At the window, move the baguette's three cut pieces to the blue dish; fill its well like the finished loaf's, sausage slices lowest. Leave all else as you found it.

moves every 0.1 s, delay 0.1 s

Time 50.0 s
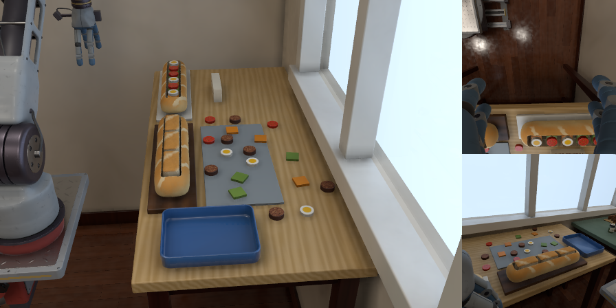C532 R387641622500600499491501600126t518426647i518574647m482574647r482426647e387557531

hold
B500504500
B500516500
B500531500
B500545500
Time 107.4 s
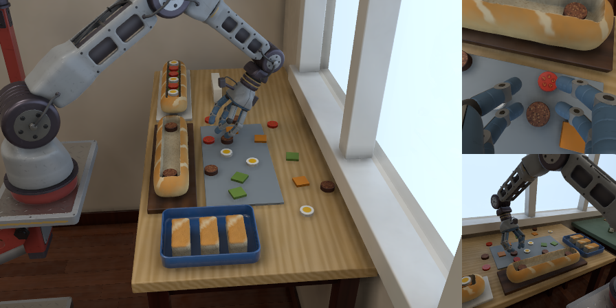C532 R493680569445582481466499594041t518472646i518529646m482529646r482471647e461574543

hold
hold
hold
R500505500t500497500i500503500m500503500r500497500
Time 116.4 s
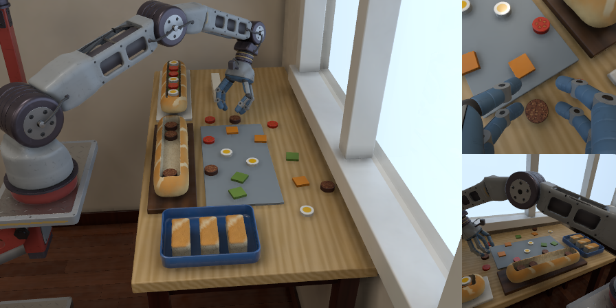C532 R501680604475582448409500542041t518472646i518528647m482529646r482471647e454602572

R500500500
hold
R500501500t500498500i500502500m500501500r500499500
R501507500t500497500i500503500m500503500r500497500
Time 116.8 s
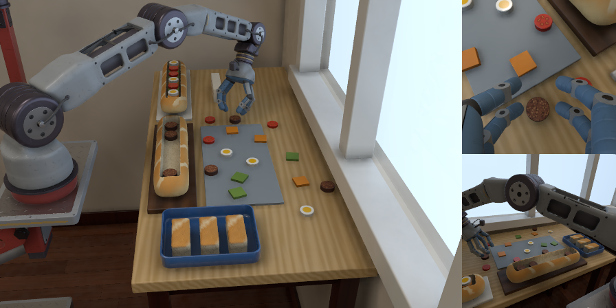C532 R501681604476582447409500541041t518472646i518528647m482529646r482471647e454603572

R503516499
R503516498m500502500
R501510499
R500505500
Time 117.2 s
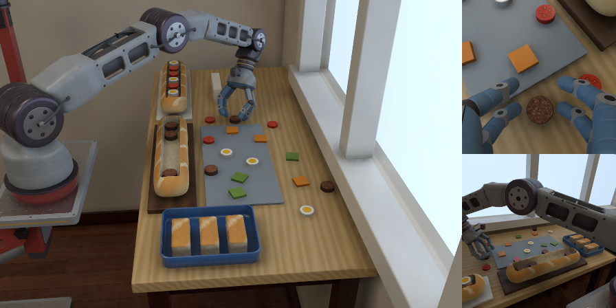C532 R502686604476582447409500541046t518469646i518531647m482531646r482469647e455606572

R500503501
R500501500
hold
R500500500
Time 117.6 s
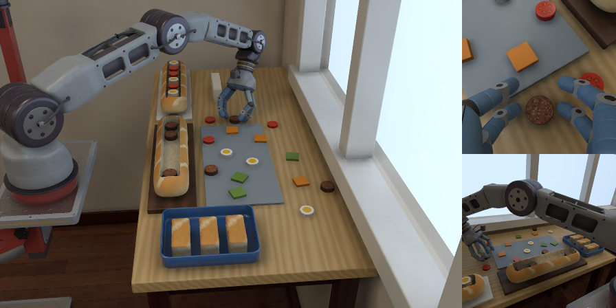C532 R502688604476582447409500541046t518469646i518531647m482531646r482469647e455607572

hold
Ri500499500m500499500r500501500
Rt500504500i500495500m500496500r500505500
Rt500507500i500492500m500492500r500508500
Rt500510500i500489500m500490500r500511500
Rt500510500i500495500m500490500r500506500
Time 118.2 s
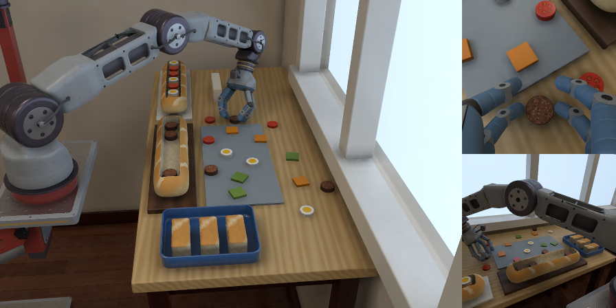C532 R502688604476582447409500541037t518474646i518526647m482527646r482474647e455607572

Rt500504500i500494500m500501500r500501500
Rt500501500i500499499m500498499r500502499
Rt500500499i500496499m500495499r500506499
Ri500497499m500494499r500506499
Rt500501500
hold
R500498500
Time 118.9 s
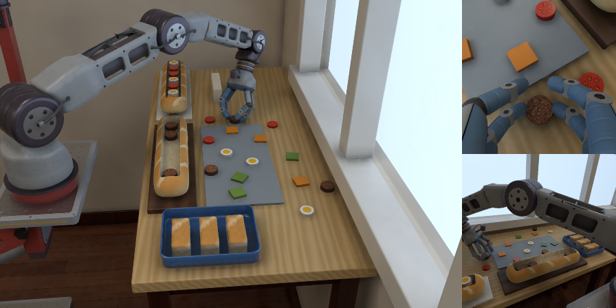C532 R502688604476582447409500541022t518480646i518518646m482524647r482476647e455607572

R500495500
R498491497501502500500
R495487491500505500500
R492483482500510500500
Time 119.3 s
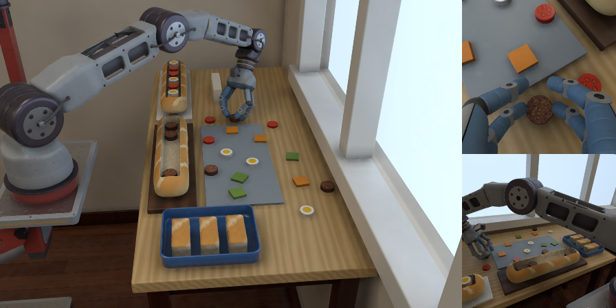C532 R502686603476582448409500542021t518481646i518518646m482524647r482477647e455605572

R488482473500515500500
R485480466500518500500
R482480461500521500500
R480479458500523500500
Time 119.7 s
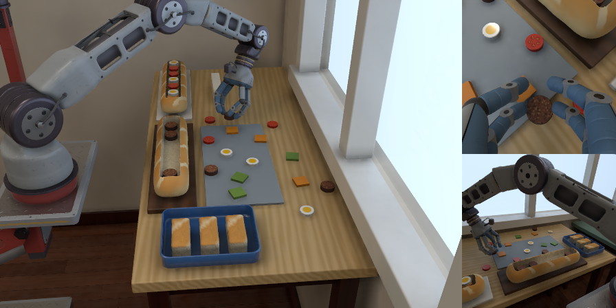C532 R496678593466582454420500560021t518481646i518518646m482524647r482477647e455588563

R480480457500523501500
R480482456500523501500
R480483456500524501500
R480483457500524501500
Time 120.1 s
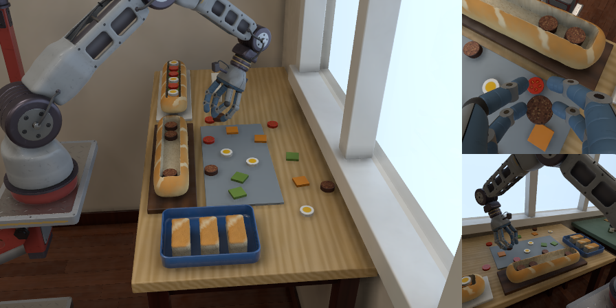C532 R487670574452582469445500583021t518481646i518518646m482524647r482477647e452568548

R481486458500523501500
R483488461499520500500
R486492467499517500500
R489497476500513500500
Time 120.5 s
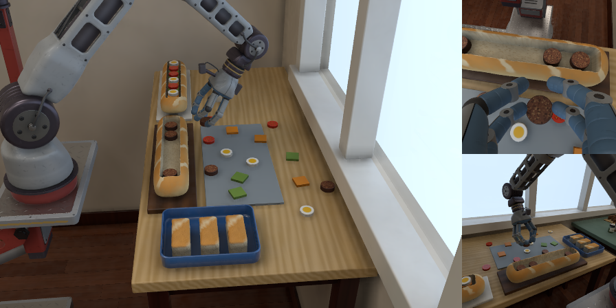C532 R478663557444582486476500597021t518481646i518518646m482524647r482477647e448554531

R493501484500508501500
R496502491500504501500
R499501497500502500500
hold
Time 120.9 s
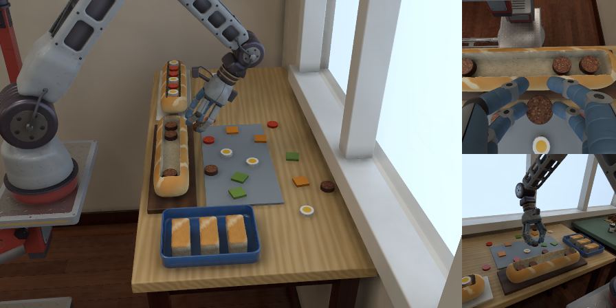C532 R474663549442581495490500600021t518481646i518518646m482524647r482477647e446550525

hold
hold
hold
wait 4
R495500499
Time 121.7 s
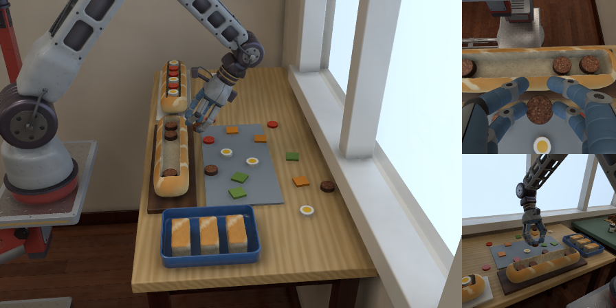C532 R474663549442582495491500600021t518481646i518518646m482524647r482477647e446550525

R488500498
R480500498
R474501497
R467503496
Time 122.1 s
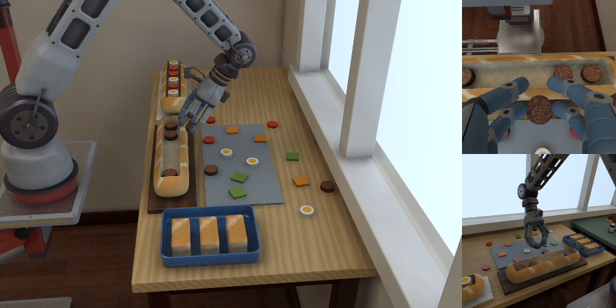C532 R468663548442582495491500600021t518481646i518518646m482524647r482477647e443547524

R463507495
R471515497
R483522498
R493523499
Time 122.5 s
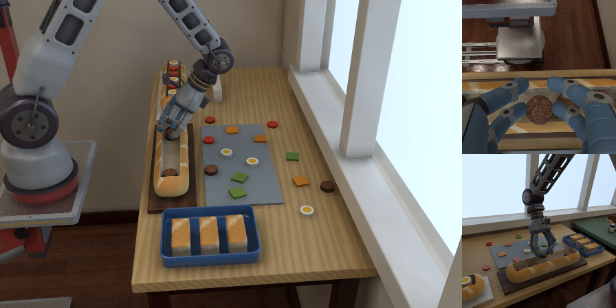C532 R455668547443582495491500600021t518481646i518518646m482524647r482477647e437544524

R498519499
R500513500
R500507500
hold
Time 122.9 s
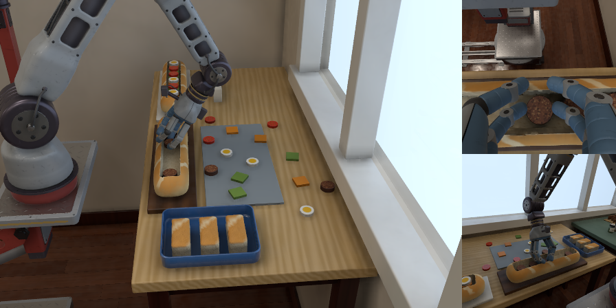C532 R454675547442581495491500600021t518481646i518518646m482524647r482476647e441547526

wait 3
Rt500499500m500496499
Rt500497500i500503500m500499499r500502499
Rt500493501i500508501m500503500r500497500
Rt500492501i500511501m500505500r500495500
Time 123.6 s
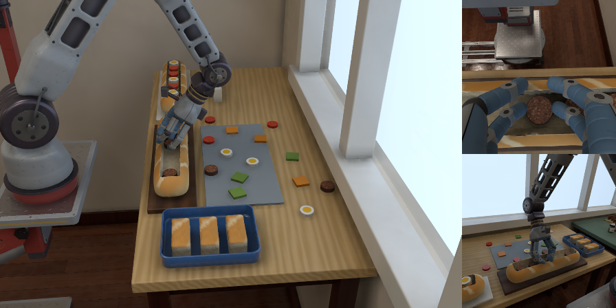C532 R454676547442582495491500600024t518479646i518519646m482524647r482476647e442547526

hold
Rm500504500
Rm500502500
hold
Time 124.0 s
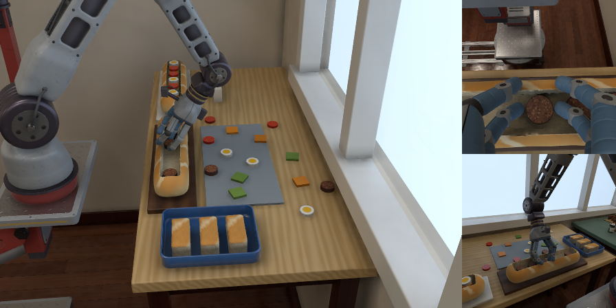C532 R454676547442582495491500600040t518472647i518528647m482529647r482472647e442547526

R500499500
R500495500
R500489500
R500481500
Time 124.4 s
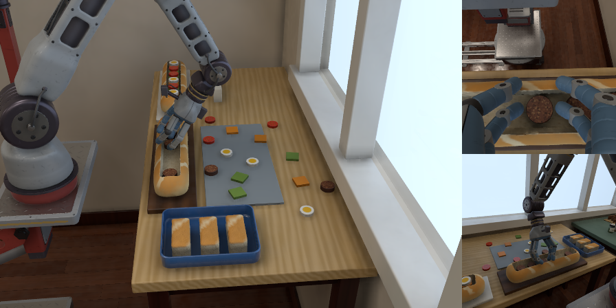C532 R454674547442582495491500600041t518472647i518528647m482529647r482471647e441547526

R505477497
R518481489
R531491480
R539502475
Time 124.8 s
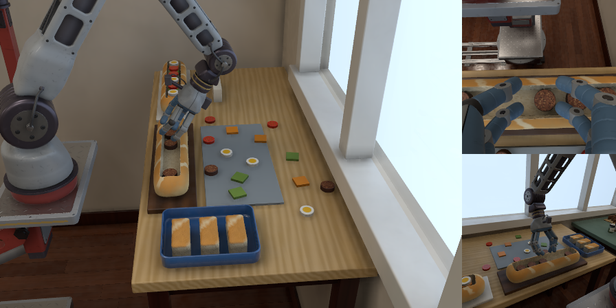C532 R459666543443582495491500600041t518472647i518529647m482529647r482471647e438543523

R541512474
R538519476
R533522479
R525524484499499499500
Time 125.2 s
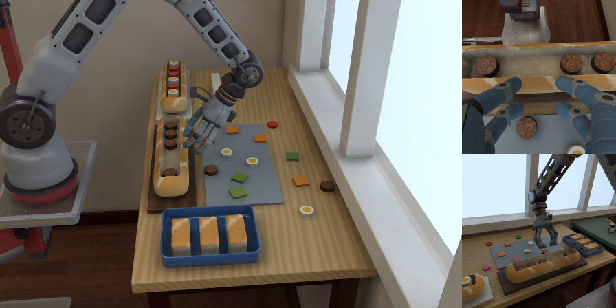C532 R476671533442581495491499600041t518472647i518529647m482529647r482471647e449550518

R516523489
R508518495500500499500
R504513498
hold
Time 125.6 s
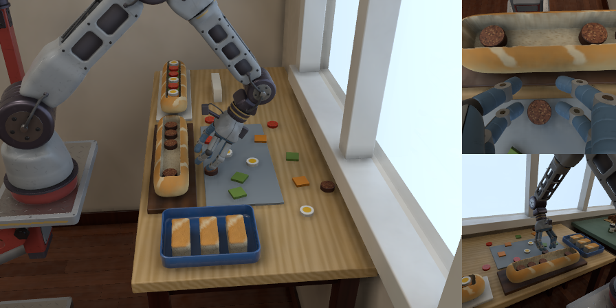C532 R482680529442582495491500600041t518472647i518529647m482529647r482471647e458558517

hold
hold
hold
R501505500t500498500i500501500m500501500r500499500
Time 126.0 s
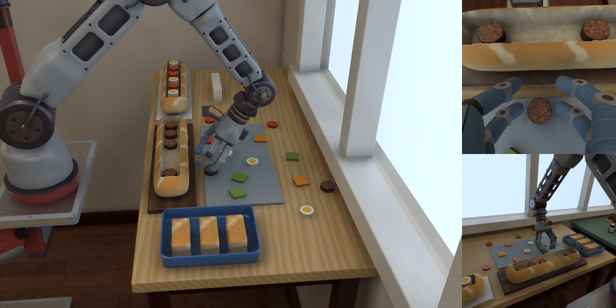C532 R482681528443582495491500600041t518472647i518529647m482529647r482471647e459559517

R503510500t500497500i500503500m500502500r500497500
R502511500
R500508500
R500505500m500501500
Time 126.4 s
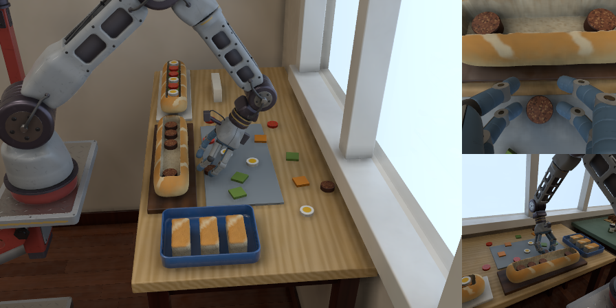C532 R483685528443582495491500600046t518469647i518531647m482531647r482469647e461561517

hold
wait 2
Rt500505500i500496500m500496500r500504500
Rt500508500i500493500m500493500r500508500
Rt500511500i500490500m500490500r500511500
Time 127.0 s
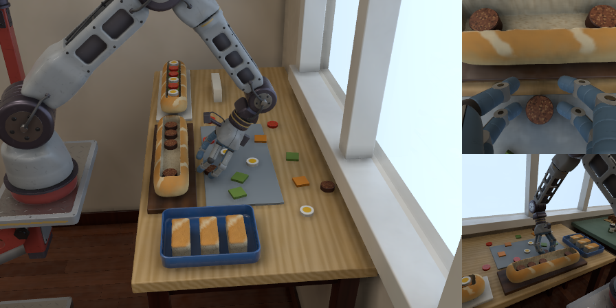C532 R483686528443582495491500600045t518470647i518531647m482531647r482469647e461562517

Rt500506500i500490500m500490500r500506500
Rt500506500i500495500m500498500
Rt500502499i500499499m500498499r500504498
Rt500503499i500498499m500495498r500507498
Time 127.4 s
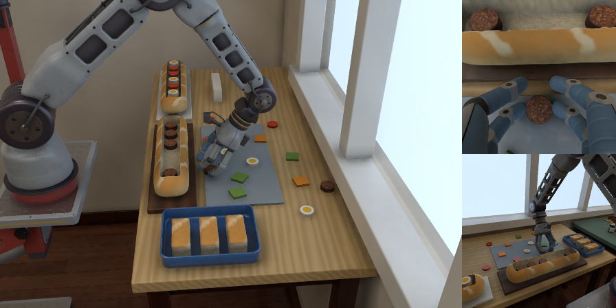C532 R483686529443582495491500600025t518480647i518520647m482524647r482475648e461561517

Rt500502499
hold
hold
R500497500
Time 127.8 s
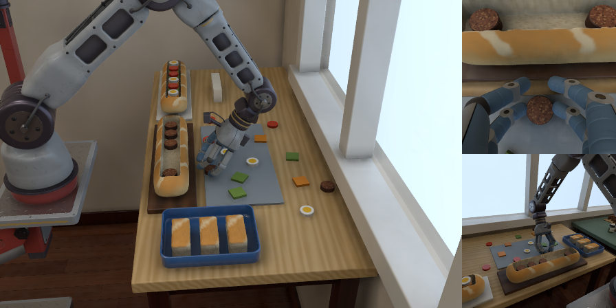C532 R483686529443582495491500600020t518483646i518519646m482525647r482477647e461561517

R500493501
R498485503
R495478505
R492470508
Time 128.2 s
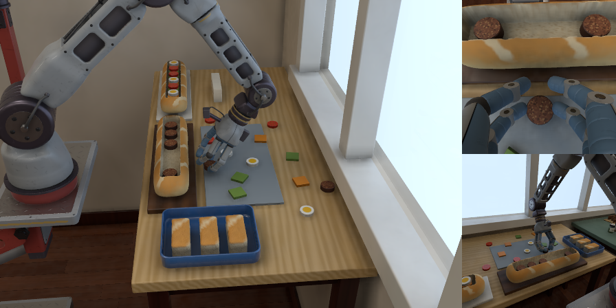C532 R482681529443582495491500600020t518483646i518519646m482524647r482477647e459559517

R490466511
R489467512
R489473511500500501500
R492482508
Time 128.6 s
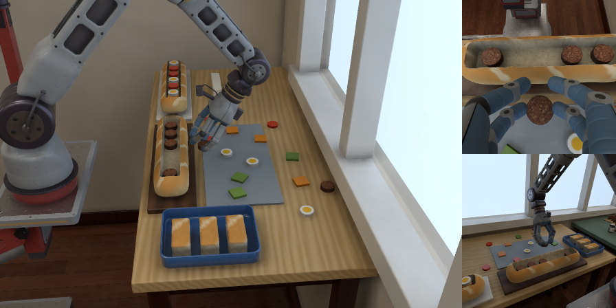C532 R478667534443582495491500600020t518483646i518519646m482524647r482477647e450551518

R494490506
R497496503
R499499501
hold
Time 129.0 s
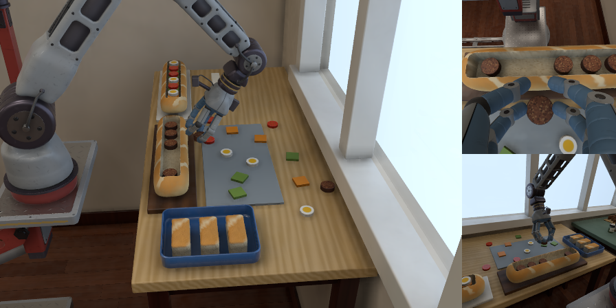C532 R476663536443582495491500600020t518483646i518519646m482524647r482477647e446548518

hold
R495499499
R488499499
R480500498
R474501497
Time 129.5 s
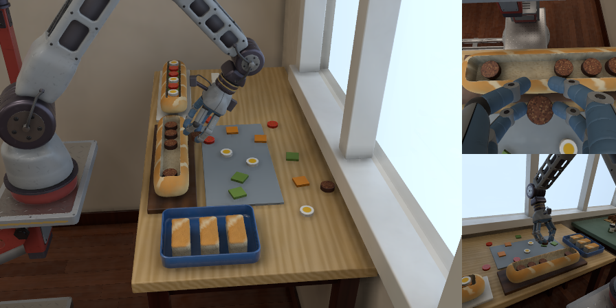C532 R473663536442582495491500600020t518483646i518519646m482524647r482477647e445547518

R467503497
R464507497
R470515497
R482522498
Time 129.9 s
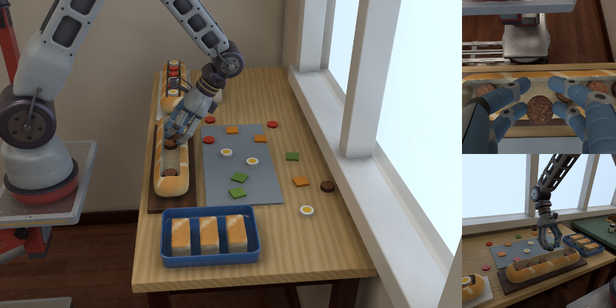C532 R460665535443582495491500600020t518483646i518519646m482524647r482477647e438542517

R492523499
R498519500
R500513500
R500507500
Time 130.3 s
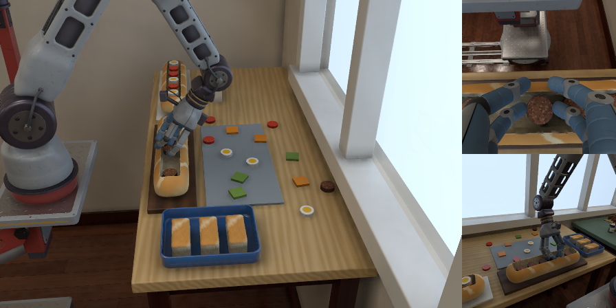C532 R455674534442582495491500600020t518483646i518519646m482524647r482477647e442545519

hold
R501501500
hold
hold
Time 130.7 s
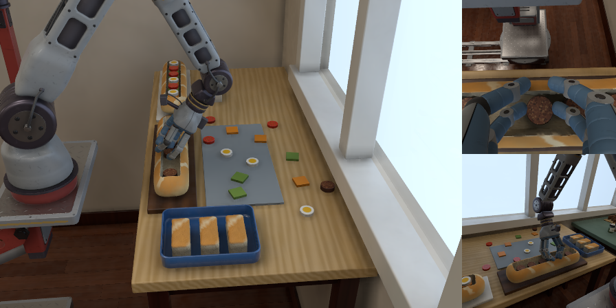C532 R455676534442582495491500600020t518483646i518519646m482524647r482477647e443546520

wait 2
Rt500497500i500502500m500497499r500503499
Rt500492501i500507501m500501500r500498500
Rt500489501i500509501m500504500r500495500
Ri500508500m500505500r500495499
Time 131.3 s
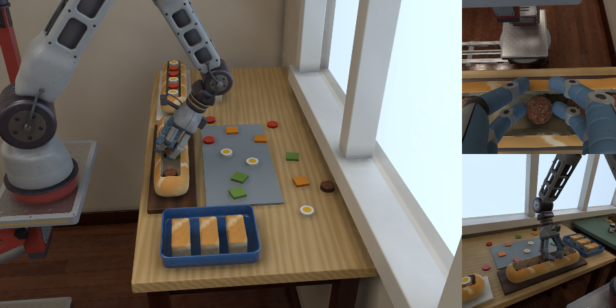C532 R455676534442582495491500600025t518480646i518521646m482524647r482476647e443546520

Rt500495500i500505500m500505500
Rr500498500
Rm500501500
R500499500
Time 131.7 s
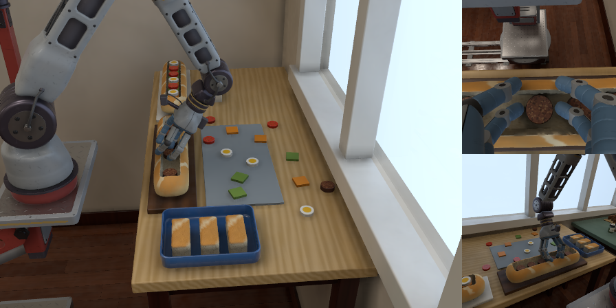C532 R455676534442582495491500600041t518472647i518528646m482529647r482471646e443546520

R500496500
R500491500
R501483500
R504477499
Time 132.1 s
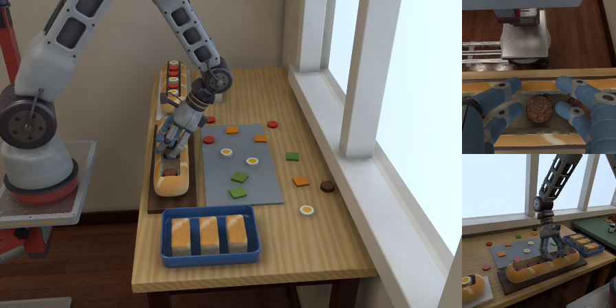C532 R455674534442582495491500600041t518471647i518528646m482529646r482471647e441545519

R518481496500500496500
R534489492500500493500
R545496490501500491500
R548500489501500490500
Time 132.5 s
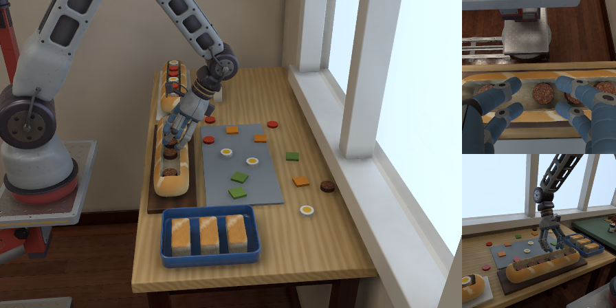C532 R463666532447585495491500600041t518471647i518528646m482529646r482471647e438542516

R549503489501500489500
R550504489501499489500
R549505489501499489500
R549506489501500489500
